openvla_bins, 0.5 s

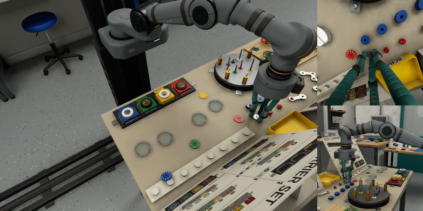R 343 34 715, 8 63 78, 75 -55 37, 22. Base. Camera 616, -8 -63 -77

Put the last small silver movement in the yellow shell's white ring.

103 108 118 128 128 128 34 128 128 128
